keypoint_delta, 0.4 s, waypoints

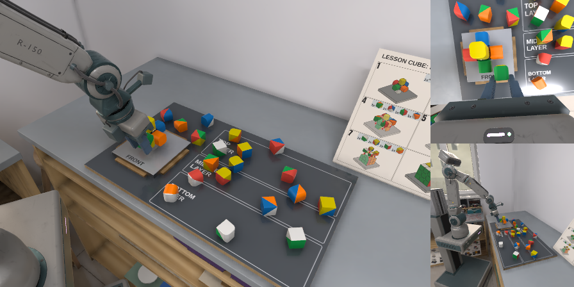R -172 474 546, 17 95 25, 83 0 -56, 29. Camera 1351, 0 65 76, 100 -1 0

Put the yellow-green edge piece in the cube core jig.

R499548505522501484476501516
